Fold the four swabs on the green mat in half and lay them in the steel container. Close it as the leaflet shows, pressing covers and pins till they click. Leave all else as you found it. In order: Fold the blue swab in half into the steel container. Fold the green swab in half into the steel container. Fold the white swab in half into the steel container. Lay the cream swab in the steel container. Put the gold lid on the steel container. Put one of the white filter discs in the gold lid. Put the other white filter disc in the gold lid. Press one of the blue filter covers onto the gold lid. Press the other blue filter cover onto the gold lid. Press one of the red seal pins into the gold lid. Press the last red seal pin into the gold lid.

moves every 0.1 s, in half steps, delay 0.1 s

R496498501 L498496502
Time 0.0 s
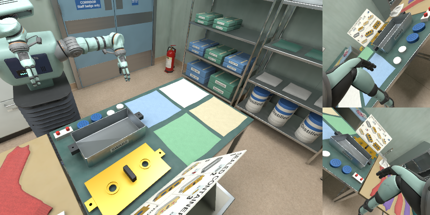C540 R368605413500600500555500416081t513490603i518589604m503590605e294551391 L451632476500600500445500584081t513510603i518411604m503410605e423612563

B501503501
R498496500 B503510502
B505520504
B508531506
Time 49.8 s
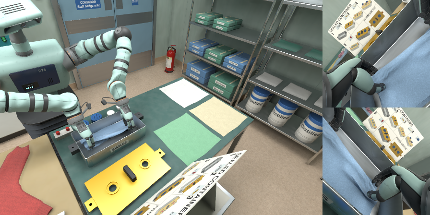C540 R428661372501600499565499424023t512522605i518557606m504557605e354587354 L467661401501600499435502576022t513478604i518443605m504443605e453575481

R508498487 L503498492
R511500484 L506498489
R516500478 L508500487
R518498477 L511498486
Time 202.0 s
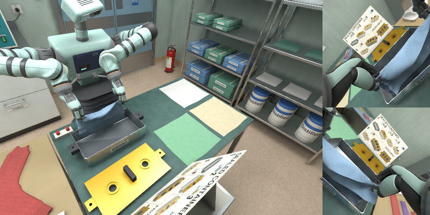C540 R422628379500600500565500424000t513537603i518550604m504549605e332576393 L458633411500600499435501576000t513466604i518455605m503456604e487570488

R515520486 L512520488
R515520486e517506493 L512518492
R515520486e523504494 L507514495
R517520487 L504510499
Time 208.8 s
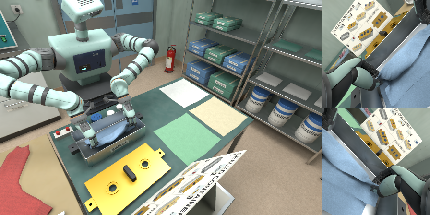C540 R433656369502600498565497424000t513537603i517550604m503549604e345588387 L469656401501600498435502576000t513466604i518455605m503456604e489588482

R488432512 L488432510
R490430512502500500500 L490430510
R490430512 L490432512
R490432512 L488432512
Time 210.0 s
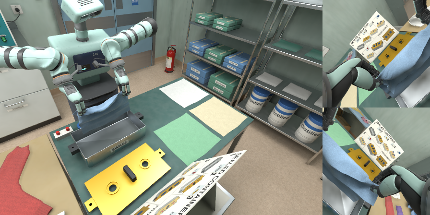C540 R427614377501600500565499424000t513537603i517550604m503549604e336570394 L464614408501600499435501576000t513466604i518455605m503456604e487564492

R520478546 L523478545
R527484553 L528486552
R533492556 L531492556502500502500
R534496559 L534496559
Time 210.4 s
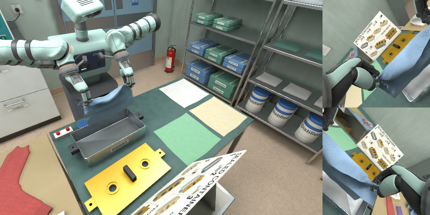C540 R432609386501600500565499424000t513537603i517550604m503549604e341567395 L468610418501600499435502576000t513466604i518455605m503456604e492561501

R534496561 L536498559
R534496561 L534498559500502500500
R534498561 L532496558
R532498558500500500500 L534496559
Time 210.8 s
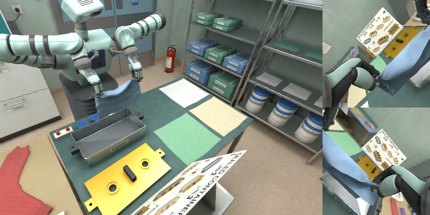C540 R439609399501600500565499424000t513537603i517550604m503549604e351563397 L476610430500600499436501576000t513466604i518455605m503456604e499562514

R532498558 L534498559
R532496558 L532498558
R532496558 L533496556
R532498558 L535496557
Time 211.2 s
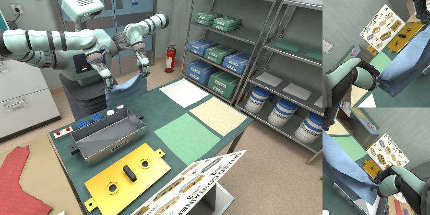C540 R447609412500600499565499424000t513537603i517550604m503549604e363560400 L484610443500600499436501577000t513466604i518455605m503456604e504564529

R530498558500502500500 L532498558
R530498558 L530500558
R528502558 L528502558
R528506558 L527506557502502498500
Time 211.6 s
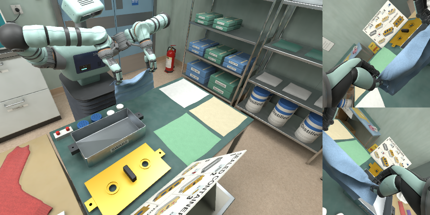C540 R455610425500600499564499423000t513537603i517550604m503549604e375557406 L492610456500600499436501577000t513466604i518455605m503456604e506568544

R526510559 L527508557
R522514559 L525512557
R520516558 L521516556
R519518556 L519518556
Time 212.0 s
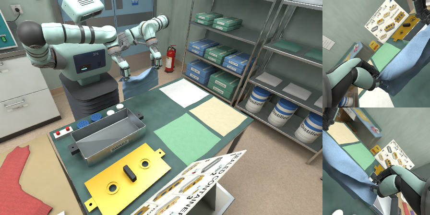C540 R461612438500600499564499423000t513537603i517550604m503549604e386556413 L499612469501600499436501577000t513466604i518455605m503456604e504574559

R515522553 L517522554
R514528549 L514526549
R508538538 L508536538
R501546527 L501544527
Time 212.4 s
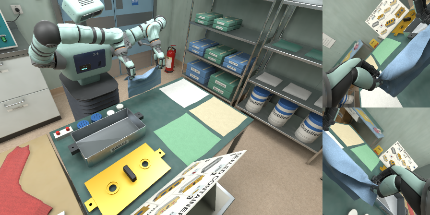C540 R466618450500600499564499423000t513537603i517550604m503549604e396558420 L503618481501600499436501577000t513466604i518455605m503456604e500579573

R496546513 L498546514
R493540505 L495540507
R493532503 L493530503
R495522503 L493520503
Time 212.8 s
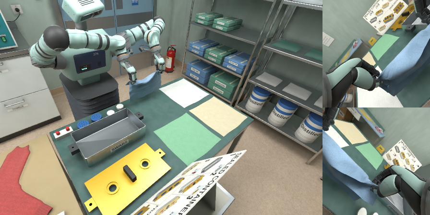C540 R466629454500600499564499423000t513537603i517550604m503549604e401562421 L504629485501600500436501577000t513466604i518455605m503456604e498581578

R495510503 L493510503
hold
hold
hold
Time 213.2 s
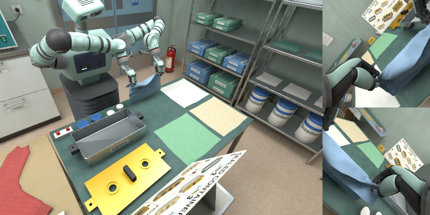C540 R466632455500600499564499423000t513537603i517550604m503549604e402564421 L503632486501600500436501577000t513466604i518455605m503456604e498582578

hold
hold
R496496497 L496496497
R494496497
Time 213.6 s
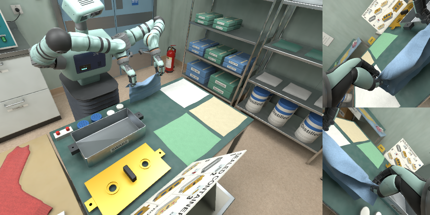C540 R466632454500600499564499423000t513537603i517550604m503549604e402564421 L503632485501600500436501577000t513466604i518455605m503456604e498582578

L496496497
hold
hold
hold
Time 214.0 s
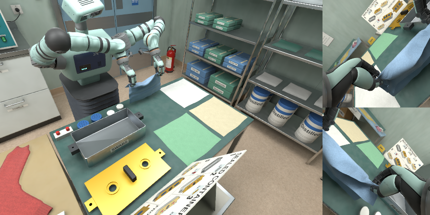C540 R466632454500600499564499423000t513537603i517550604m503549604e401564421 L503632485501600500436501577000t513466604i518455605m503456604e499582577

R498498500
R501504496 L501502496
R504510490 L504508490
R511516486 L509514485
R514520480 L514520480
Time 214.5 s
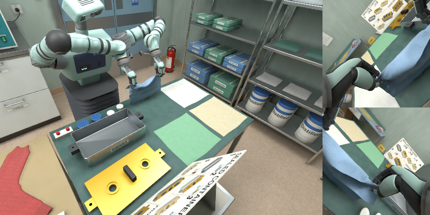C540 R467634453500600499564499423000t513537603i517550604m503549604e402565420 L504634483501600500436501577000t513466604i518455605m503456604e499582576

R514520478 L516522478
R516520478 L516520478
R516518478 L516516478
R516516476 L516516476e515498470
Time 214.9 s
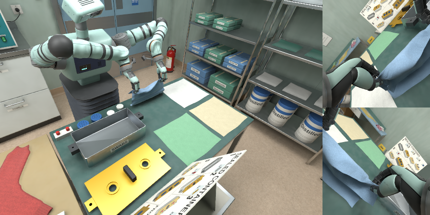C540 R471639448500600500564500423000t513537603i517550604m503549604e403569419 L508639478500600500436500577000t513466604i518455605m503456604e503582571

R516516476 L516516476e513496470
R516516476 L518514477
R519516475 L519512475
R519514475 L517514474
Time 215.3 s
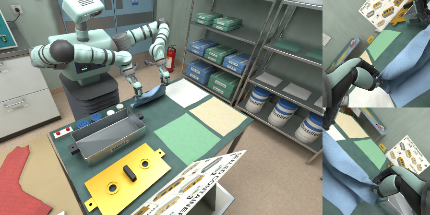C540 R475643442500600500564500423000t513537603i517550604m503549604e404573417 L513643473500600500436500577000t513466604i518455605m503456604e506582564

R518514477 L517514474
R518514477 L518514477
R519514475 L518514477
R517516474 L518514477
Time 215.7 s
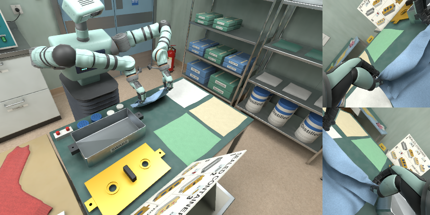C540 R480647437500600500564500423000t513537603i517550604m503549604e406577416 L517647467500600500436500577000t513466604i518455605m503456604e508583558

R516516476 L516514476
R516516476 L516516476
R516516476 L516516476
R518516477 L516516476
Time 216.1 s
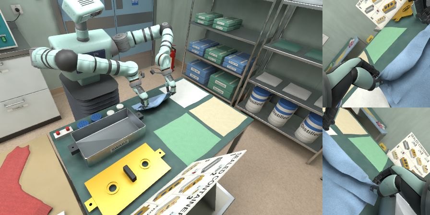C540 R485652431500600500564500423000t513537603i517550604m503549604e407582415 L522652462500600500436500577000t513466604i518455605m503456604e510584552

R516518476 L516516476
R516516478 L516516478
R513512482 L513512482
R506508487 L508506487
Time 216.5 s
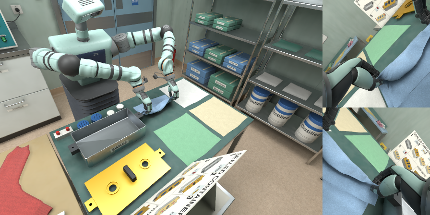C540 R489656426500600500564500423000t513537603i517550604m503549604e409586415 L526656457500600500436500577000t513466604i518455605m503456604e512586546

R501502494 L503502494
hold
hold
hold
hold
